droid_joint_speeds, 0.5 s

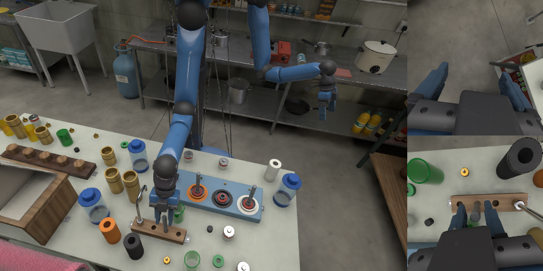R joints 54 17 85 1 -82 -2, 396 -649 129, 21 -27 -94, -79 -61 0, 33. L joints 3 14 108 2 -97 -5, 584 235 234, 42 -2 -91, -4 -100 0, 94. Torso joints 782. Base. Camera 716 -855 925, -46 54 -70, 73 68 6

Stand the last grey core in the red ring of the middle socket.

[0.00, 0.00, 0.00, -0.01, 0.00, 0.02, 0.99, 0.00, 0.00, 0.00, 0.00, 0.00, 0.00, 0.00, 0.000, 0.000, 0.000, 0.000]
